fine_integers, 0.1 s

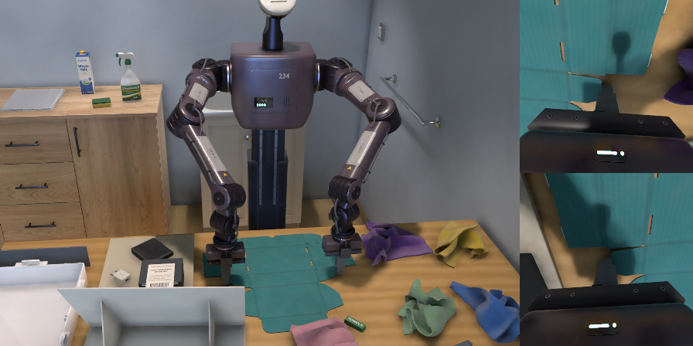R 597 -170 15, 0 0 -100, -8 100 0, 0. L 567 180 15, 0 0 -100, -9 100 0, 0. Base. Camera 1869 -144 1067, -88 5 -48, 5 100 1
59705,-16952,1526,-1321,31388,-38,0,56672,18043,1502,-1368,31374,11,0,0,0,0

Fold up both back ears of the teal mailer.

59535,-16151,2679,-1312,31382,-35,39,56745,17243,2695,-1376,31352,7,0,0,-18,0
